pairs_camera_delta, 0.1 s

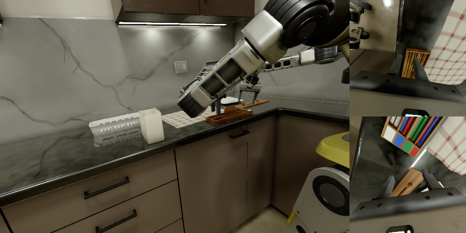R 451 -99 1013, 1 82 57, -97 -14 22, 73. L 206 -30 805, 18 89 42, -42 -32 85, 31. Camera 1139, -11 -96 -27

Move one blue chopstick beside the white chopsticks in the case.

R: position x=-10 y=+7 z=-19 rotation rx=-6.0 ry=+10.9 rz=+5.6 grip=+9 | L: position x=-7 y=-29 z=+48 rotation rx=+3.0 ry=-0.1 rz=-1.1
